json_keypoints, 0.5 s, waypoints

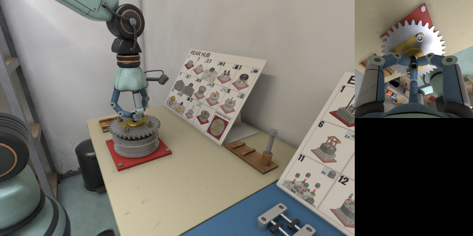R 274 9 110, 0 0 -100, -89 -45 0, 15, tips 0 -16 132, 13 7 132, -14 7 132. Base. Camera 108 -483 345, 49 76 -42, 84 -54 1
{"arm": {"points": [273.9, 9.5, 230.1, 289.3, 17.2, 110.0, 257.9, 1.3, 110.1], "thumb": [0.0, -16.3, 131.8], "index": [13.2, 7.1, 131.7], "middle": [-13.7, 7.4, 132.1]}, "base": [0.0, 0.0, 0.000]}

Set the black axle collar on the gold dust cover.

{"arm": {"points": [274.9, 9.2, 226.2, 283.8, 14.0, 106.2, 265.4, 4.7, 106.3], "thumb": [0.0, -12.5, 129.8], "index": [7.3, 4.2, 128.0], "middle": [-7.0, 3.5, 128.2]}, "base": [0.2, -0.1, 0.000]}
